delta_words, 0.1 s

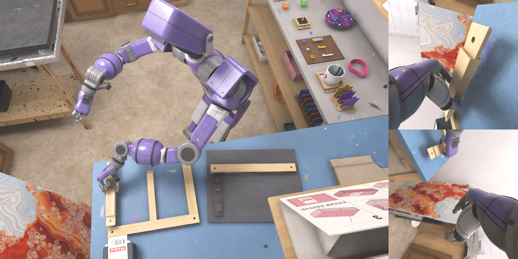R -599 1051 697, -71 71 -4, 6 0 -100, 32, tips 14 14 124, 15 79 125, 6 43 74, -10 40 66. L -429 1181 365, 11 71 -70, 99 0 15, 22, tips 15 -21 124, 16 -71 125, 6 -45 63, -10 -43 56. Base. Camera 1230, -4 87 50, 100 4 0

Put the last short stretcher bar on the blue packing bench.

R right 0 tipaway 0 open 1t500500500i500500500m500501499r500500500 L left 6 down 23 away 7 tipaway 0 close 15t501482496i502518495m500500500r500500500 B500500500
